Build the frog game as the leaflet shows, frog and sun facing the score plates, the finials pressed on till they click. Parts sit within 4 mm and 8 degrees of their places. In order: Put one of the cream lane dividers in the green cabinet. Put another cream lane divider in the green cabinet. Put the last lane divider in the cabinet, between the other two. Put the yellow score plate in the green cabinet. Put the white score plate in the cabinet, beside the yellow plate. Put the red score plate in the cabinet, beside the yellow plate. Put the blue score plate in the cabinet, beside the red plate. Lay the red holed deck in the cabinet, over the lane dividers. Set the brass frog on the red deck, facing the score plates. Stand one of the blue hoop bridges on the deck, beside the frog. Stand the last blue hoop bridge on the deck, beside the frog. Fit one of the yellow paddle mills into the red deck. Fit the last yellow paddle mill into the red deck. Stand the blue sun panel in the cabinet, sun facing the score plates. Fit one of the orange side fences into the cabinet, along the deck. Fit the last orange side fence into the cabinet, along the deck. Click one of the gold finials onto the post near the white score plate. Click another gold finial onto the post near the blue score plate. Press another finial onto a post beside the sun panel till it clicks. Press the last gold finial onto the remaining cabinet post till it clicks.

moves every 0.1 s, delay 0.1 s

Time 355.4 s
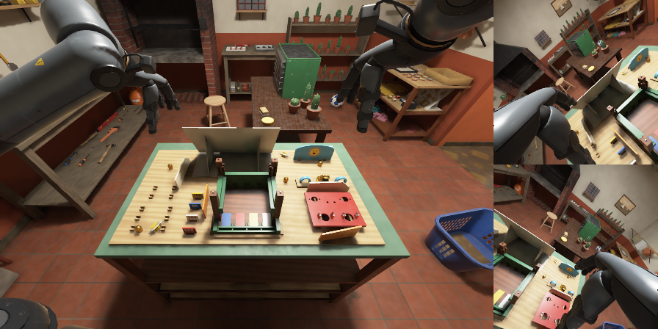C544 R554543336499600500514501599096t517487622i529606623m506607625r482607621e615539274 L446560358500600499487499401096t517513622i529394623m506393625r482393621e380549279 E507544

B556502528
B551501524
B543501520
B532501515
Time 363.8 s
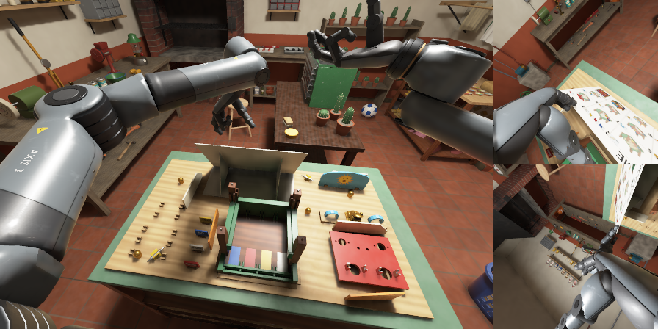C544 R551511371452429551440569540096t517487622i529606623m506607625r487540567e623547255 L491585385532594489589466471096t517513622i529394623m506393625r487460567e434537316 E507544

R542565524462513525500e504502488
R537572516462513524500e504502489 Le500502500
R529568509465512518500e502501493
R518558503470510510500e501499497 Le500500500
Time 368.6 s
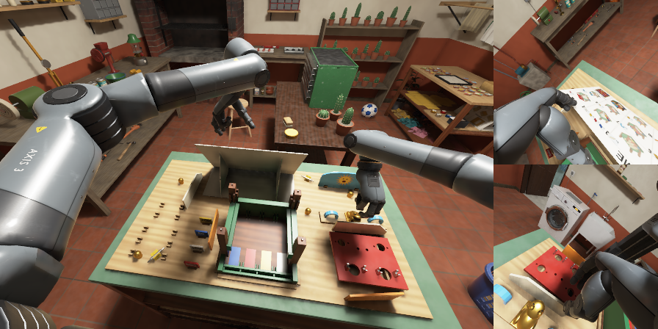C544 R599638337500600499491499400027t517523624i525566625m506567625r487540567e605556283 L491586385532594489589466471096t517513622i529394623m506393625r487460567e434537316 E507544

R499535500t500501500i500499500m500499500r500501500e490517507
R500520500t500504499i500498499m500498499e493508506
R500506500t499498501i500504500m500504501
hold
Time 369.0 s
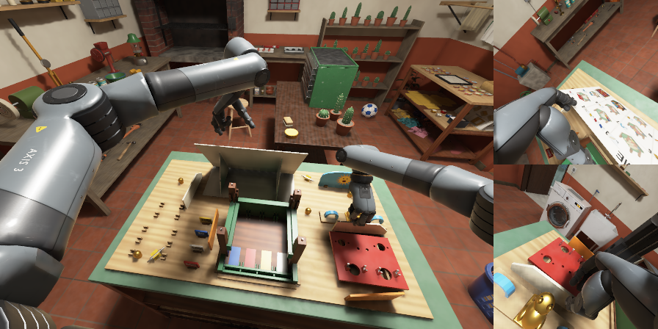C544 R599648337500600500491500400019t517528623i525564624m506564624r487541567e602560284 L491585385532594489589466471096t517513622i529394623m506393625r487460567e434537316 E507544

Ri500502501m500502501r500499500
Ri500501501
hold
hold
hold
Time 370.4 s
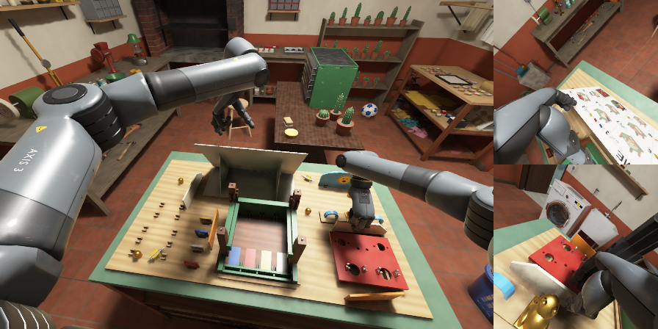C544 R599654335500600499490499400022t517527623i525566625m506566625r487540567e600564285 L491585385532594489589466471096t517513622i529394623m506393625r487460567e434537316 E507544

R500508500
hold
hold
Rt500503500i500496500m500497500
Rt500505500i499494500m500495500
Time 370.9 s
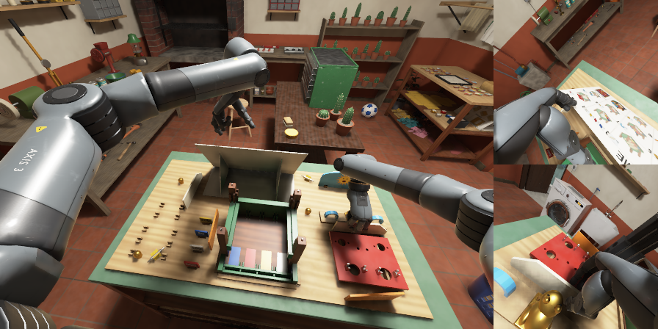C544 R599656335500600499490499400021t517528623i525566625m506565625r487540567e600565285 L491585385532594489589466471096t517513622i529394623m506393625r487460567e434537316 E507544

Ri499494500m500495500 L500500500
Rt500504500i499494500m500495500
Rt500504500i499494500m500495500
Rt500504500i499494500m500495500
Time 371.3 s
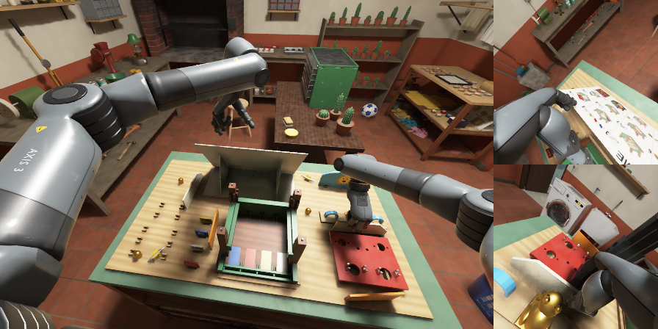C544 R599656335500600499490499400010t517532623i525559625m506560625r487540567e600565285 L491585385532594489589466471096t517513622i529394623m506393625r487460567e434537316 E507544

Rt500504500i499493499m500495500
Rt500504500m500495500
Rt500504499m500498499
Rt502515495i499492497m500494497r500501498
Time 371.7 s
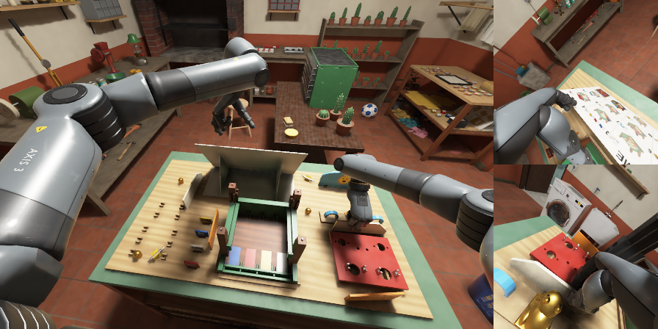C544 R599656335500600499490499400003t517535624i524554625m506554625r487540567e600565285 L491585385532594489589466471096t517513622i529394623m506393625r487460567e434537316 E507544

Rt503525489i499487494m500490494r500500497
Rt504527487i499485493m500488493r500500497
R500499500t504527488i499483493m500487493r500500497
R500494500r500500497
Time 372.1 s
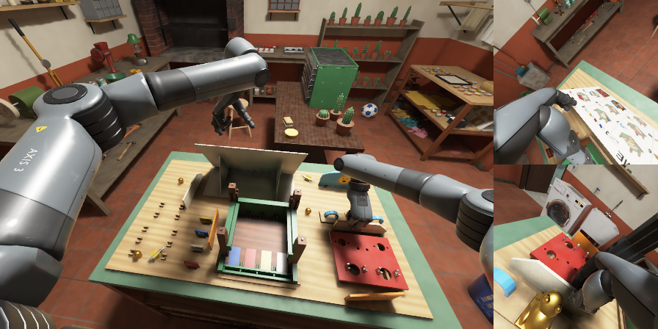C544 R599656335500600499490499400000t517537623i524554625m506554624r487540563e600565285 L491585385532594489589466471096t517513622i529394623m506393625r487460567e434537316 E507544

R500488500r500500497
R500485500r500500497
R499486499
R500491499r500501497
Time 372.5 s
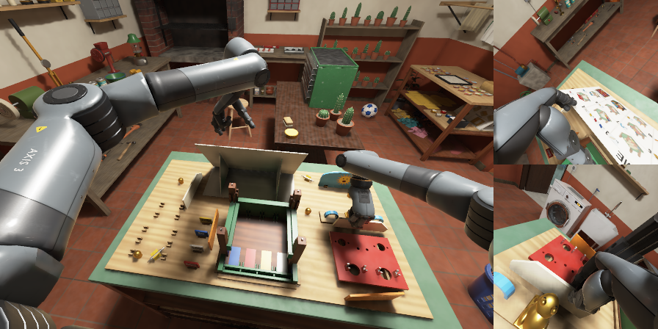C544 R599651335500600499490499400000t517537623i524553625m506553624r487540560e602562284 L491585385532594489589466471096t517513622i529394623m506393625r487460567e434537316 E507544

hold
R500499500
Rr500501499
R500497500
R500484500
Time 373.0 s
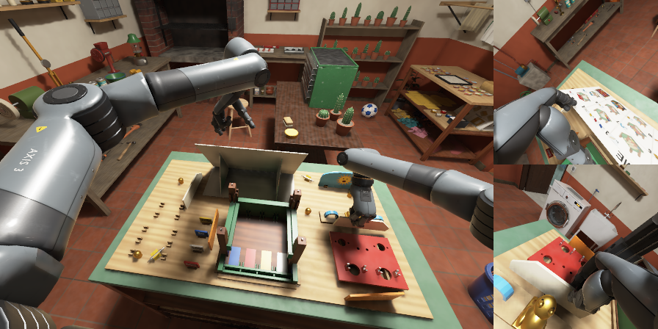C544 R599650335499600499490499400000t517537623i524553625m506553624r487542557e602561284 L491585385532594489589466471096t517513622i529394623m506393625r487460567e434537316 E507544

R500467500e509479496
R500452499
R500443499
R500438499
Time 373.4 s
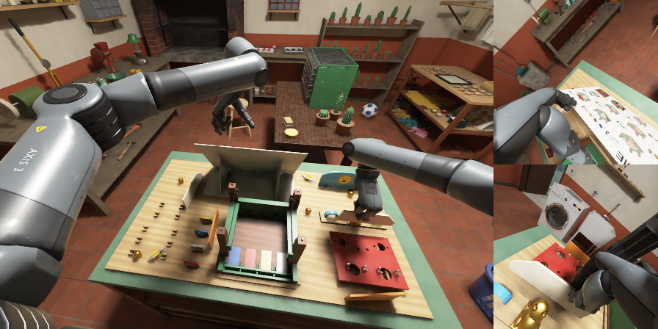C544 R599634335500600499490499400000t517537623i524553625m506553624r487542557e607551280 L491585385532594489589466471096t517513622i529394623m506393625r487460567e434537316 E507544

R498439499499501500500e507472491
R487445499499508500500e503474495
R475454498498516500500e501480496
R465472497498522501500e500487498
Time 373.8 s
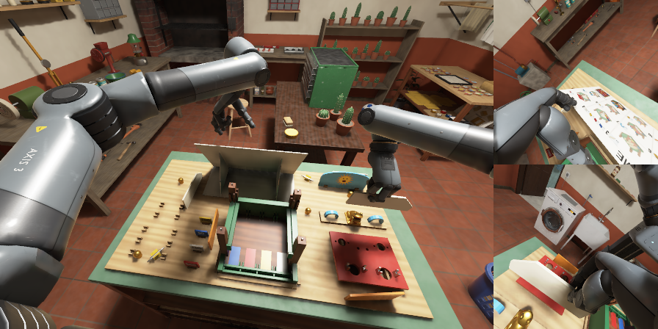C544 R595609335500600499482499402000t517537623i524553625m506553624r487542557e610540277 L491585385532594489589466471096t517513622i529394623m506393625r487460567e434537316 E507544

R457488497498527501500
R454497497498529501500
R454500497498530502500
R454501496498530502500
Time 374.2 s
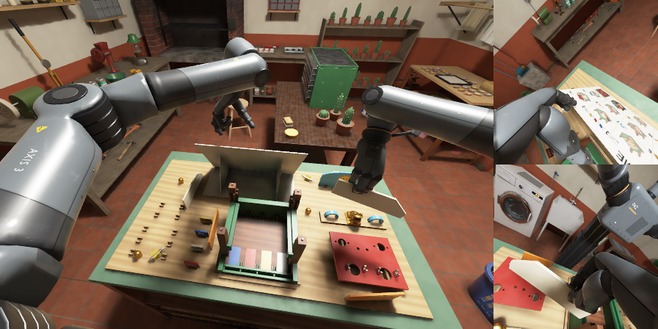C544 R580604334499600498451497413000t517537623i524553625m506553624r487542557e610538276 L491585385532594489589466471096t517513622i529394623m506393625r487460567e434537316 E507544

R454500496498530502500e505496493
R454500496498530502500m500489494r500501499e505494492
R453501496498530502500e505494492
R454501496498530501500
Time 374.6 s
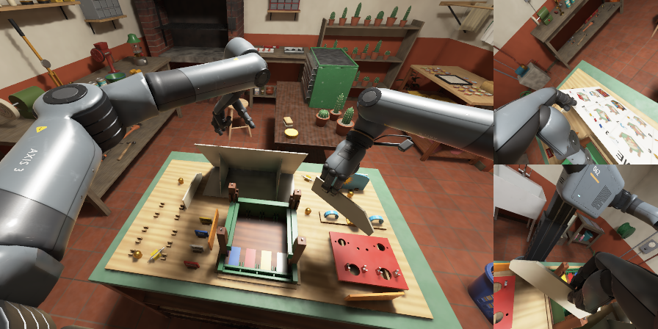C544 R557603333495600496415494447000t517537623i524553625m506553624r486543557e613536273 L491585385532594489589466471096t517513622i529394623m506393625r487460567e434537316 E507544

R454501496499530501500
R454503496499530502500
R455507496499529502500e500492497
R461520497499525502500
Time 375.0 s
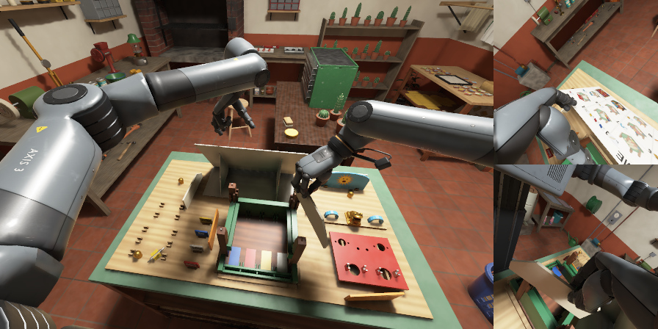C544 R540604332493600496402492483000t517537623i524553625m506554624r486543556e614535270 L491586385532594489589466471096t517513622i529394623m506393625r487460567e434537316 E507544

R470532498500519502500
R482541499500511501500
R493544500e494515512
R499546501e494519512
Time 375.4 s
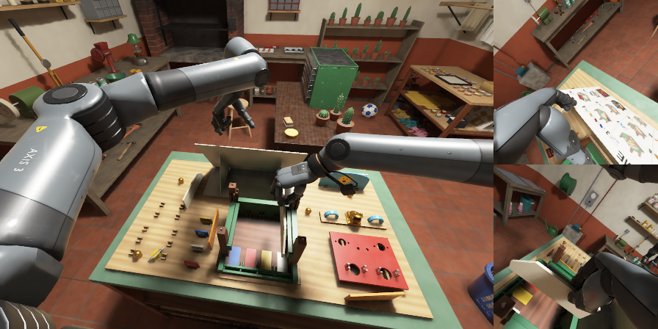C544 R527618331491600497401491512000t517537623i524553625m506554624r486543556e611537275 L491585385532594489589466471096t517513622i529394623m506393625r487460567e435537316 E507544

R501544501501501501500e495520510
R500541500
R499535499
R500521499
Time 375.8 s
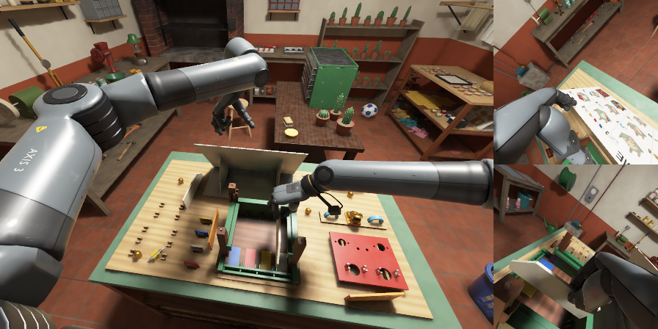C544 R527637331490599497401491513000t517537623i524553625m506554624r486543556e609546279 L491586385532594489589466471096t517513622i529394623m506393625r487460567e434537316 E507544

hold
hold
hold
hold
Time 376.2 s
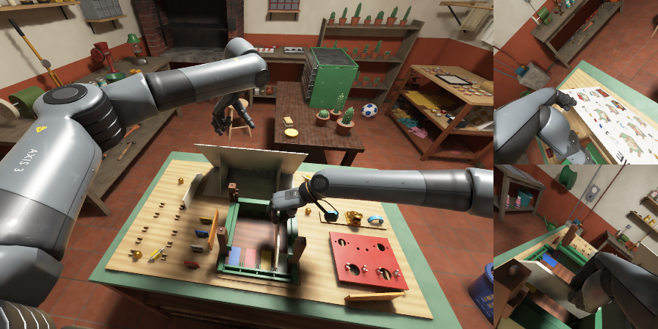C544 R527640331490599497401491513000t517537623i524553625m506554624r486543556e609547279 L491586385532594489589466471096t517513622i529394623m506393625r487460567e434537316 E507544

hold
hold
R500503503500500499500
R500505506
R500506507
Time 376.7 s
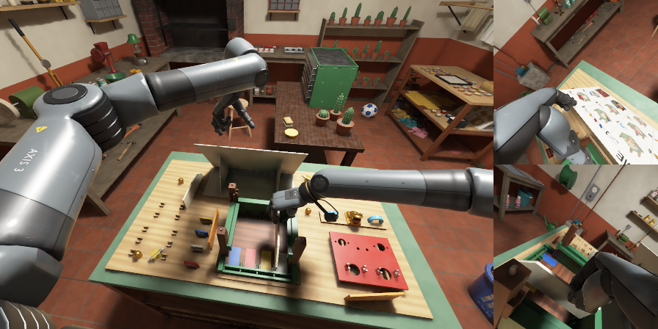C544 R527641332491600498401491513000t517537623i524553625m506554624r486543556e608548280 L491585385532594489589466471096t517513622i529394623m506393625r487460567e434537316 E507544

R500506507500500499500i499482492
R500507504
R500509501
R500513500
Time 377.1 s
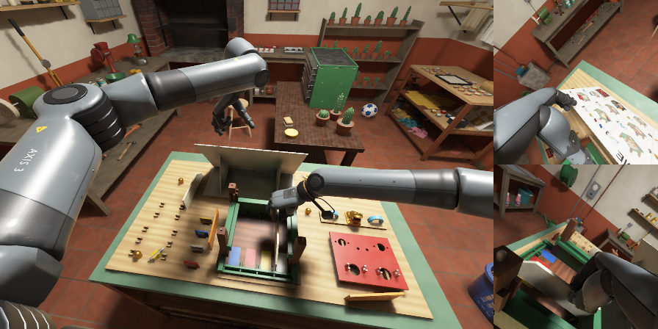C544 R527644334492600497401492513000t517537623i524553625m506553624r486543556e607550281 L491586385532594489589466471096t517513622i529394623m506393625r487460567e434537316 E507544

R501515500e497506503
R500516500
R499514500
R500511500
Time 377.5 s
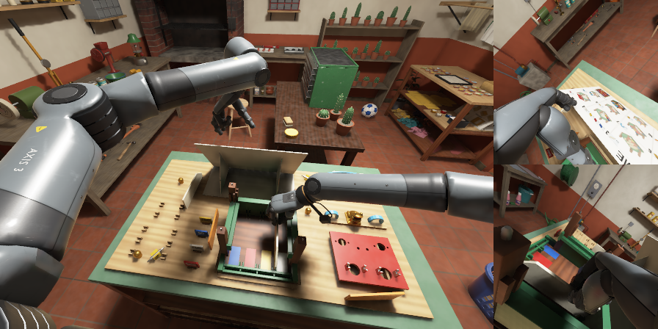C544 R527649334492600497401492513000t517537623i524553625m506553624r486543556e605553282 L491585385532594489589466471096t517513622i529394623m506393625r487460567e434537316 E507544

R500508500
R500504500
R500501500
hold
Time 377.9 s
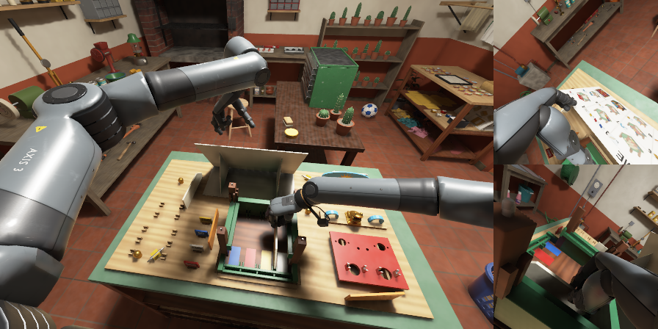C544 R527653334492600498401492513000t517537623i524553625m506553624r486543556e605555283 L491585385532594489589466471096t517513622i529394623m506393625r487460567e434537316 E507544

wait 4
Rt502514495i499491496m500495497 L490496498500499499500t500495502i499505501m500506500
Rt501500500i500499500m500499500 L478495496500498498500t500489502i499511501m500511500
Rt500499500i500501500m500501500 L460504494499497496500t500489502i499511501m500512500
Rt500499500i500501500m500501500 L446515492499496495500t500489500i499512500m500512500
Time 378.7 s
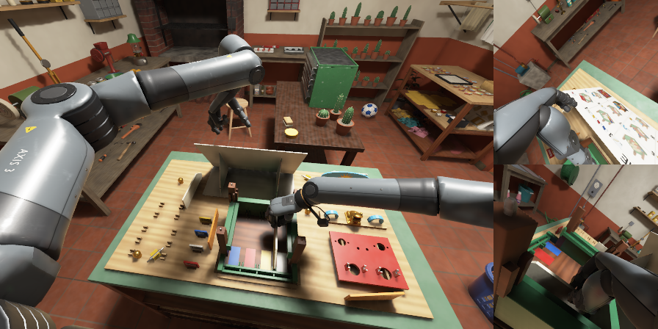C544 R527653334492600498401492513002t517535623i524554626m506554624r486543556e604555283 L484584384534593490589464472087t517506624i528403625m506401625r487460567e425537314 E507544

Rt500499500i500502500m500502500 L440521491499496495500t500490500i499511500m500512500
Rt500498500i500503500m500503500 L441523491499496495500t500490500i499511500m500512500e454505477
Rt500495500i501508499m500506500r500499504 L445526491498496495500t500488500i499511500m500512500
R501498499i501506499r500497506 L450529491498496496500t500489500i499511500m500512500
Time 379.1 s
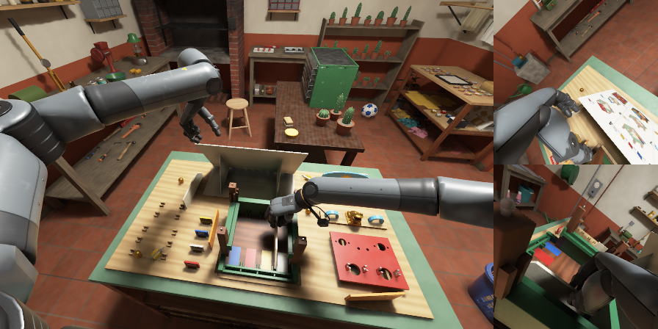C544 R527653334492600497401492513006t517534623i524556626m506556624r486543556e605555283 L463592381541591491588458478064t517495624i527415625m506414625r487460567e409540307 E507544

R501487499t500498500r500498507 L456535493499497497500t500491500i499512500m500512500
R501473500t500501500i500501500r500499506 L463539495499498497500t500491500i499512500m500512500
R504460501499502500500t500502500r500500504e510475493 L471543496499498498500t500491500i499506500m500505500
R511453501497504501500t500498500i500503500m500504500r500500503e511472489 L479545497500498498500t500490500i500505500m500505500
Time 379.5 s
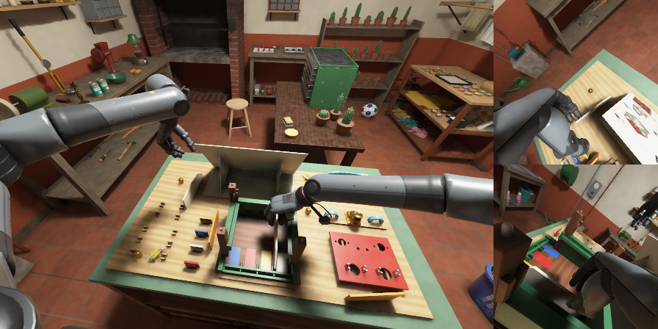C544 R527648334492600498401492513015t517530623i525562625m506561624r487540564e606552282 L443607378547588490586452483037t517483624i526429625m506429625r487460567e397544298 E507544

R522454502493508501500t500492500i501508500m500509500 L487547497t501488497i499508498m500508498r500500499
R532459503490512502500m500508500 L493546498500499500500t500499500i500502500m500502500r500499500e501514501
R541467505487515503500 L498545500t500495499i500503499m500502499r500499500
R548475506485517503500t500498500 L500544501t502479493i499510497m500509496r500500498
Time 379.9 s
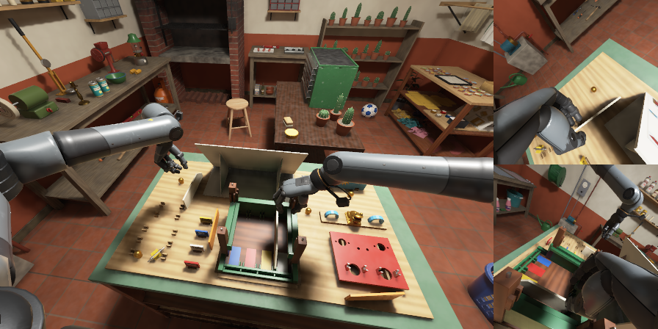C544 R538626335489599489404492528028t517524623i526569625m506569624r487540566e615540271 L437629377549587491585450485020t517472623i525436624m506436624r487459566e396552297 E507544

R551480506484518503500 L500542500t499500500i500498500m500499500r500501500
R550481507484519503500e509493483 L500536500
R541485505487516502500e505492489 L500521499m500493503
R532488503490512502500
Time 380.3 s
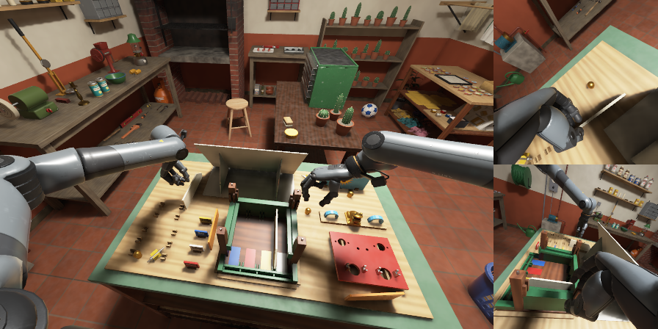C544 R559617336478593471416497554030t517523623i526570625m506570624r487540566e618537263 L436646376549587491585450485017t517469623i525435624m506436624r487460566e398559299 E507544

R518494501494506501500 L499500500
hold
hold
hold
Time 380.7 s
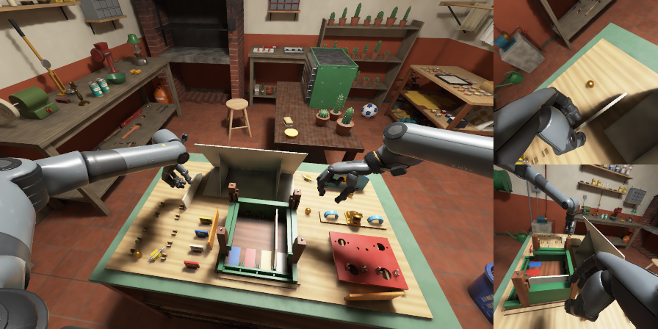C544 R565615337474591466421500561030t517523623i526570625m506570624r487540566e619537262 L436647377549587491585450485022t516472623i525434624m506434625r487460566e398559299 E507544

hold
hold
hold
hold
L499509499500500499500
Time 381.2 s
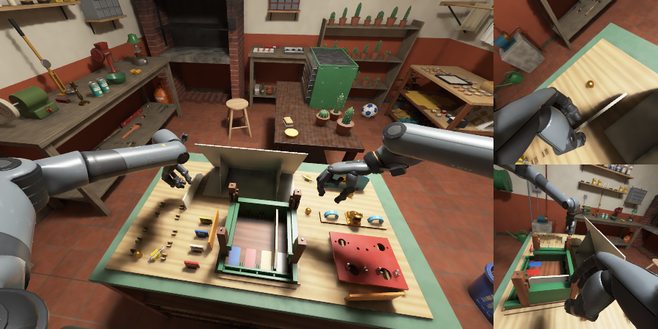C544 R565615337474591466421500561030t517523623i526570625m506570624r487540566e619537262 L436647377549587491585450485022t516472623i525434624m506434625r487460566e398559299 E507544

L498517498
L499520498
L500517500
L500511500
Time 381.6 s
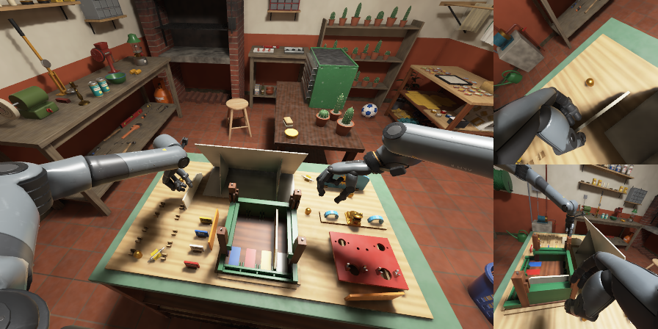C544 R565615337474591466420500561030t517523623i526570625m506570624r487540566e619537262 L436653376550586491585450485022t516472623i525434624m506434625r487460566e399562299 E507544

Lt501498501i500502501m500503500
L498500500t501496501i500504501m500505500
L496500500t500495500i500505500m500505500
L495500500t500494500i499507500m500506500
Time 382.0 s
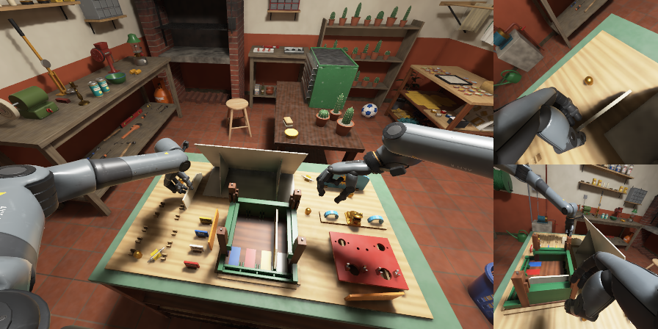C544 R565615337474591466420500561030t517523623i526570625m506570624r487540566e619537262 L436655376550586491585450485019t517471624i525435625m506436625r487460566e400564299 E507544

L495499501t500494500i499507500m500505500
L495499501t500495500i499506500m500506500
L496500501t500495500i499507500m500506500
Lt500499499i500503499m500506499
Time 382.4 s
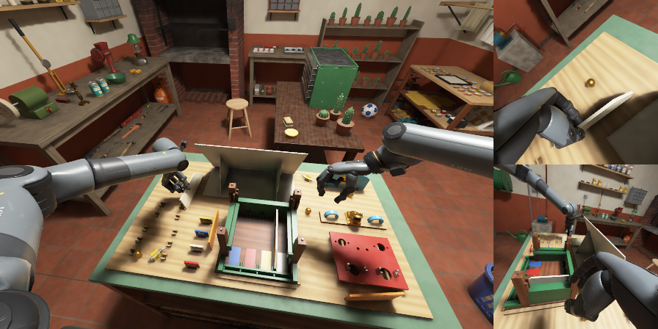C544 R565615337474591466420500561030t517523623i526570625m506570624r487540566e619537262 L434655377550586491585450485006t517465624i524443625m506443625r487460566e399564299 E507544

Lt501488496i499507497m500504497r500499499
Lt503477491i499510495m500508495r500500497
L500498500t504469486i499515493m500510493
L500490500500500504500t504472487m500511494r500500497
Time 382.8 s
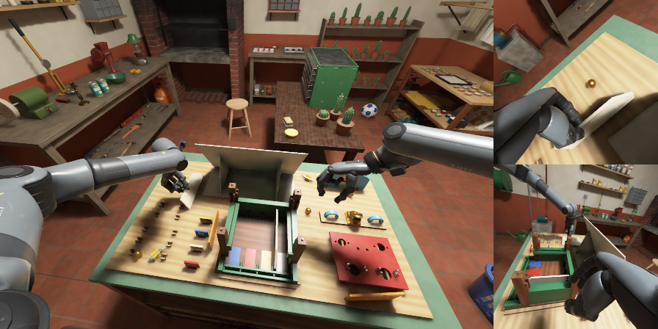C544 R565615337474591466420500561030t517523623i526570625m506570624r487540566e619537262 L433655377550586491585450485001t517462623i524445625m506446624r487460565e399564299 E507544

L500481500501500509500t504473488i499516493m500512494r500500497
L501478499502500512500r500500497
L500478499502500512500r500500497e502486505
L500477500502500511500
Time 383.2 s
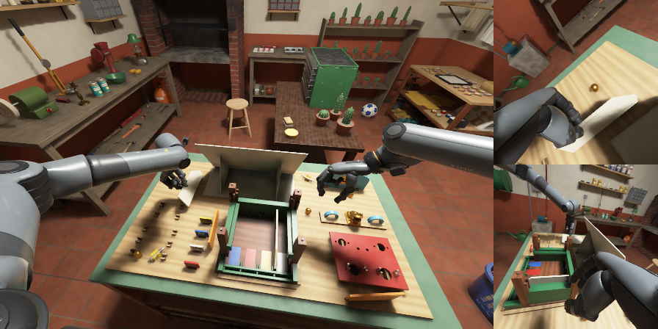C544 R565615337474591466420500561030t517523623i526570625m506570624r487540566e619537262 L433648377538592493591462484000t516462623i524445625m506445624r487460561e399559300 E507544

L501479500502500510500r500499497
L501488500501500507500
L500496500
Lr500499499
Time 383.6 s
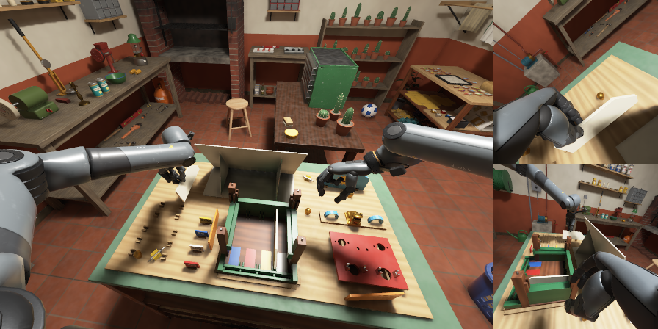C544 R565615337474591466420500561030t517523623i526570625m506570624r487540566e619537262 L432641377526596495595474483000t516462623i524445625m506445624r487459558e400556301 E507544

hold
L500497500
L500483499
L500466499
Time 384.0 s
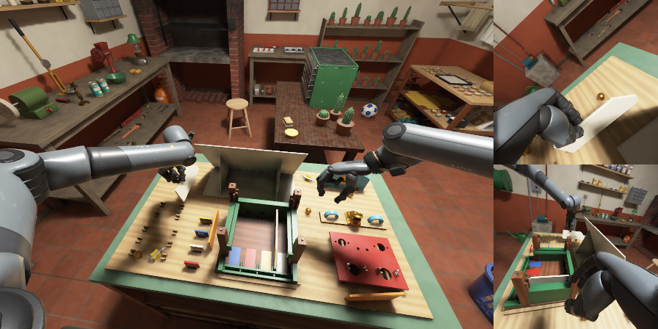C544 R565615337474591466420500561030t517523623i526570625m506570624r487540566e619537262 L432639377526596495595474483000t516462623i524445625m506445624r487458557e399555300 E507544

L500450500
L500441500
L500437499e495474495
L501437499e496473494
